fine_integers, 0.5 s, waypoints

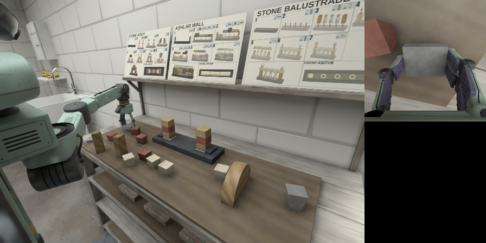R 741 454 54, 0 0 -100, -31 95 0, 69. Base. Camera 136 -551 498, 70 61 -37, 63 -77 -7
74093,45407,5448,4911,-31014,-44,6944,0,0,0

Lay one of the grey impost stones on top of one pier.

74595,42207,15555,145,-31561,12,6360,-13,8,1
